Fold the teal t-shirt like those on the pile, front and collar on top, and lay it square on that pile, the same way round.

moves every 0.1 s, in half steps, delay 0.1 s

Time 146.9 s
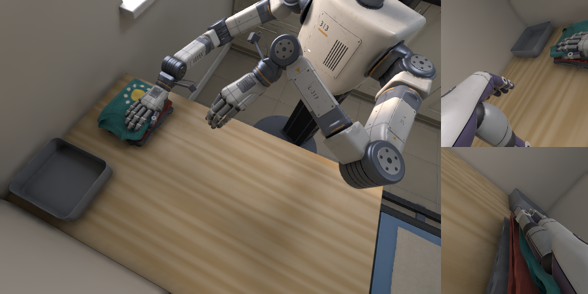C562 R447686371475589461453454425030t555604574i527644597m504653602r483645597l460623585e512664477 L513634348484598491586518548096t515512623i521394624m504394625r487393622l473398603e591611299

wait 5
Ri501499501
hold
hold
hold
Rt500499500
hold
hold
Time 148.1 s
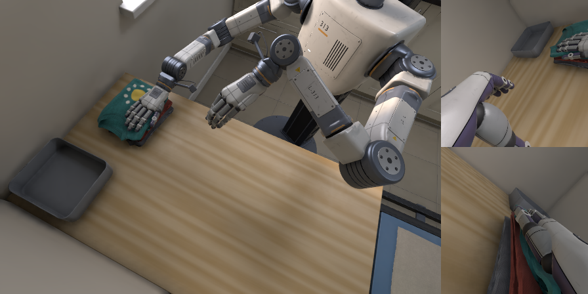C562 R447686371475589461453454425030t555604574i527643597m504653602r483645597l460623585e512664478 L513634348484598491586518548096t515512623i521394624m504394625r487393622l472397603e591611299

hold
Rt499501501i500501500
Rt500500501
Rt500501500
hold
Ri500500499
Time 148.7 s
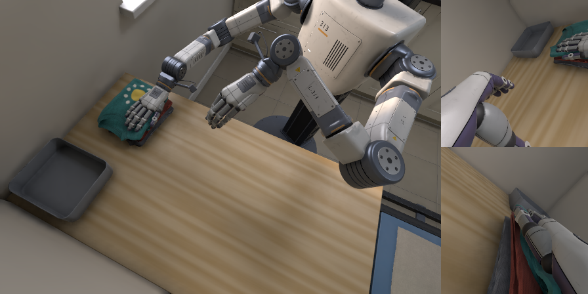C562 R447686371475589461453454425030t555604575i527644596m504653602r483645597l460623585e512664477 L513634348484598491586518548096t515512623i521394624m504394625r487393622l472397603e591611299

hold
Ri499499500
hold
hold
Ri500500501
Rt501500500i500500501
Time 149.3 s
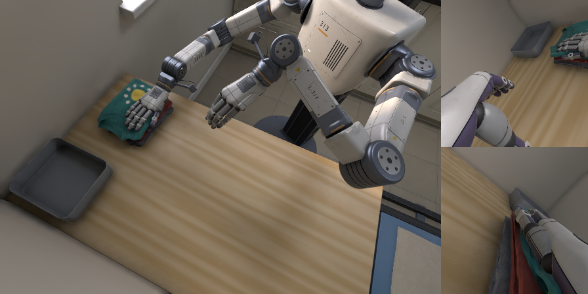C562 R447686371475589461453454425030t556604574i526643596m504653602r483645597l460623585e512664477 L513634348484598491586518548096t515512623i521394624m504394625r487393622l472397603e591611299

hold
hold
Rt497501500
R498506500t496501500i501499501
hold
R500508500t500499500
